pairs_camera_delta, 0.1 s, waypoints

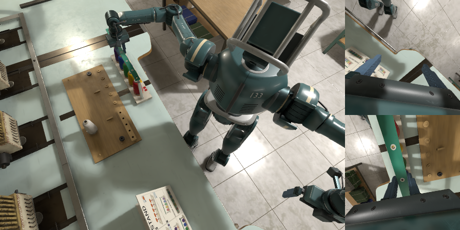R -291 -358 1103, -3 46 89, -87 42 -25, 26. L 428 293 630, -3 45 89, 85 49 -22, 110. Base. Camera 1068, 3 -46 -89

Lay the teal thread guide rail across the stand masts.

R: position x=+5 y=-6 z=+6 rotation rx=+0.2 ry=+0.2 rz=-0.7 grip=-4 | L: position x=+0 y=+0 z=+0 | base forward=+1 left=+1 turn_left=+0.0
